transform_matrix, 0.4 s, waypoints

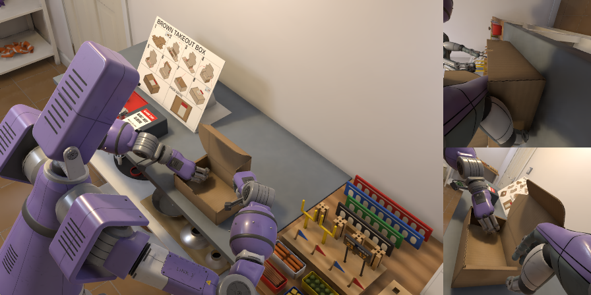R 510 -128 111, 12 21 -97, 47 85 24, 29, tips 15 25 125, 21 69 125, 4 69 125, -13 70 121. L 521 95 18, 75 1 -66, -2 100 -1, 28, tips 15 -24 124, 19 -67 124, 4 -67 124, -12 -65 122. Base. Camera -172 -847 1272, 46 55 -69, 77 -63 1
right matrix: -0.873 0.473 0.118 0.510 0.487 0.847 0.213 -0.128 0.001 0.244 -0.970 0.111; gripper: 0.029; thumb: 0.015 0.025 0.125; index: 0.021 0.069 0.125; middle: 0.004 0.069 0.125; ring: -0.013 0.070 0.121
left matrix: -0.657 -0.021 0.753 0.521 -0.019 1.000 0.011 0.095 -0.753 -0.007 -0.658 0.018; gripper: 0.028; thumb: 0.015 -0.024 0.124; index: 0.019 -0.067 0.124; middle: 0.004 -0.067 0.124; ring: -0.012 -0.065 0.122
base: 0.000 0.000 0.000

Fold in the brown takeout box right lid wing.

right matrix: -0.950 0.240 0.198 0.502 0.274 0.947 0.165 -0.132 -0.148 0.211 -0.966 0.107; gripper: 0.030; ring: -0.013 0.070 0.122
left matrix: -0.647 -0.017 0.763 0.522 -0.014 1.000 0.010 0.095 -0.763 -0.004 -0.647 0.007; gripper: 0.013; thumb: 0.016 -0.037 0.122; index: 0.020 -0.065 0.124; middle: 0.004 -0.066 0.124
